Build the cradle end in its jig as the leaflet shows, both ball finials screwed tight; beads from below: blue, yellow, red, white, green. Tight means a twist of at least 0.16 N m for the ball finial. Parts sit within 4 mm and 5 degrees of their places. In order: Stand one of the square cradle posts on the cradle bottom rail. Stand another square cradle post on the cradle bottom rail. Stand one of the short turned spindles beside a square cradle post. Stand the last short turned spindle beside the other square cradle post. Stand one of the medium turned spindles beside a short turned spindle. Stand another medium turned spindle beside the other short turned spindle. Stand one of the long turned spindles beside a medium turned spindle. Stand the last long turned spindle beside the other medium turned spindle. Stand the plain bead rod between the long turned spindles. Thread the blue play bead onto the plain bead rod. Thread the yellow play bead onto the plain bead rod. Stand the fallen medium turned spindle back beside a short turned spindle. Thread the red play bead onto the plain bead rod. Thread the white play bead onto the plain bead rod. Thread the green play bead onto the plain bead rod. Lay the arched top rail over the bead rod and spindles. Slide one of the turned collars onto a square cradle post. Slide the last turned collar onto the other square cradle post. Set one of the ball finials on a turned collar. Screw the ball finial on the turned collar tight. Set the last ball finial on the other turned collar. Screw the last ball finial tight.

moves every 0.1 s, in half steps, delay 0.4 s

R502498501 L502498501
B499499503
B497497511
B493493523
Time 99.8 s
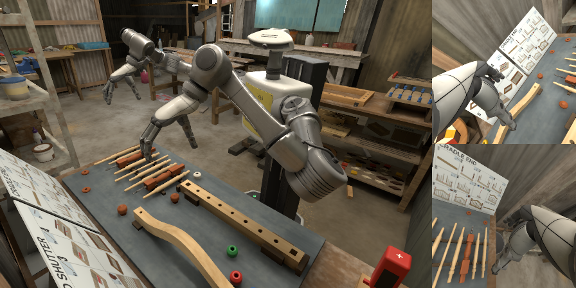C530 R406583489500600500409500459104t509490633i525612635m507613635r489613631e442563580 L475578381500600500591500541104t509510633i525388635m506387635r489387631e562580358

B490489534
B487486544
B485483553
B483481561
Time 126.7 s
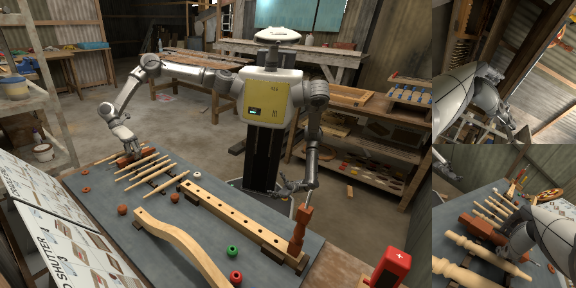C530 R410649480514598488574481435036t514524634i525577635m507577635r489543571e420563564 L586691488437423490550450571104t509510633i525388635m506387635r489387631e656662573

Rt501504500i500496500m500495500
hold
Ri500496500m500495500
Rt500503500i500496500m500495500
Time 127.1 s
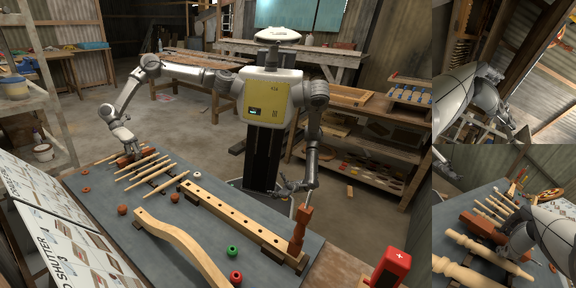C530 R410649480514598488574481435036t514525634i525577635m507577635r489543571e420563564 L586691488437423490550450571104t509510633i525388635m506387635r489387631e656662573

Ri500496500m500495500
Rt500503500i500496500m500498500
Rt500499500i500501500
Rt501511497i500496499m500495498r500500499
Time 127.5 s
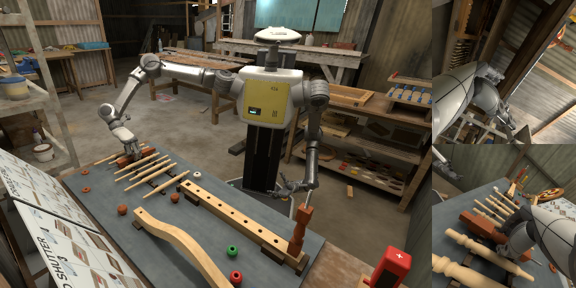C530 R410649480514598488574481435027t515529634i525572635m507571635r489543571e420563564 L586691488437423490550450571104t509510633i525388635m506387635r489387631e656662573

Rt502523493i499490497m499489496r500500497
R502496501t503531489i498485495m499485493
R502490501t503529489r500500497
R503480499t503529489i498485495m500485493r500500497
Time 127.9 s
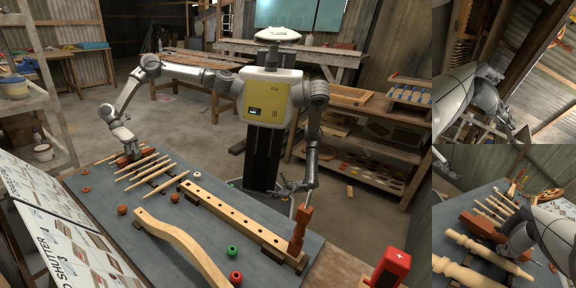C530 R410649480514598488574481435024t515529634i525570635m507569635r489543571e420563564 L586691488437423490550450571104t509510633i525388635m506387635r489387631e656662573

R506466499t503529489r500500497
R510452495496500502500t503529489r500500497
R522442483490500508500t503529489r500501497
R536438468484500514500t503529489r500501497
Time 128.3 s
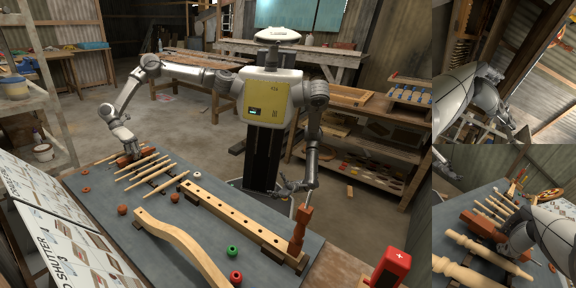C530 R409648480514598488574481435021t516532633i526569635m507569635r489543567e420562564 L586691488437423490550450571104t509510633i525388635m506387635r489387631e656662573

R551438456478502519500t503529489
R562438449473502524500t503529489r500501498
R568440448471500524500t503529489
R567444450471500524500t503529489r500501499
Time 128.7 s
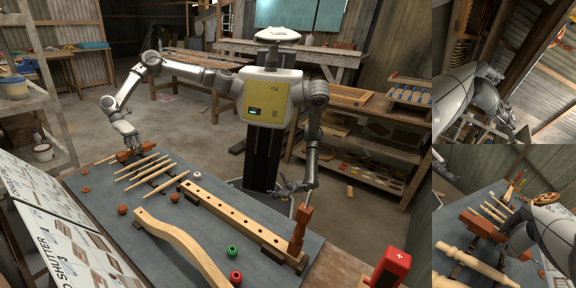C530 R414637476508598481575481436021t516532634i526569635m508569635r489544563e421558570 L586691488437423490550450571104t509510633i525388635m506387635r489387631e656662573

R566452452471500524500t503529489r500502499
R567460453470498526500t503529489
R565468456470498526500t503529489
R564474458471498524500t503529489
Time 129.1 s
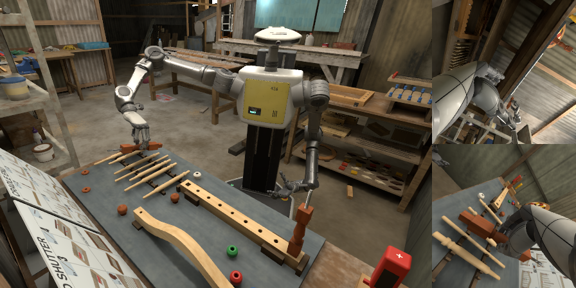C530 R426624463490592462578483439021t516532634i526569635m508569635r489545561e423555576 L586691488437423490550450571104t509510633i525388635m506387635r489387631e656662573

R564478458471498524500t503529489
R566482459471498524500t503529489
R567486461471500524500t503529489
R567488461470500526500t503529489
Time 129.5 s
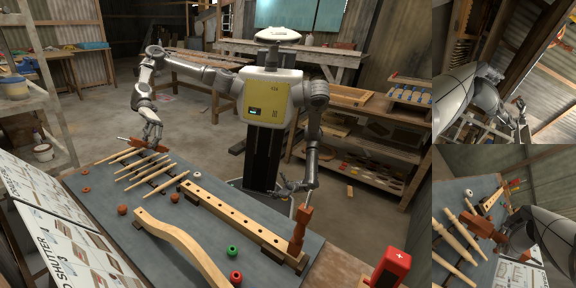C530 R439617452474578443581485443021t516532634i526569635m508569635r489547560e423555575 L586691488437423490550450571104t509510633i525388635m506387635r489387631e656662573

R567490464471498527500t503529489
R566496466472498525500t503529489
R564502469471498524500t503529489
R561510474470500526500t503529489
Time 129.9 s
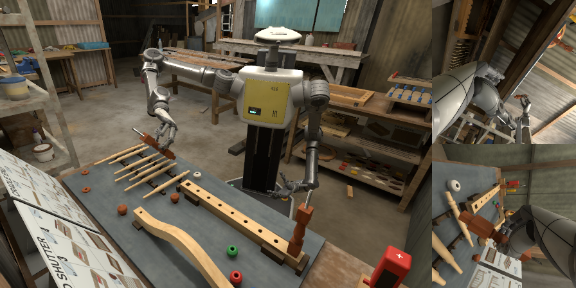C530 R452613443461557428584489446021t516532634i526569635m508569635r489547560e421559568 L586691488437423490550450571104t509510633i525388635m506387635r489387631e656662573

R559516478470500526500t503529489
R557522481472500525500t503529489
R550526484473500524500t503529489
R545524485476500520500t503529489
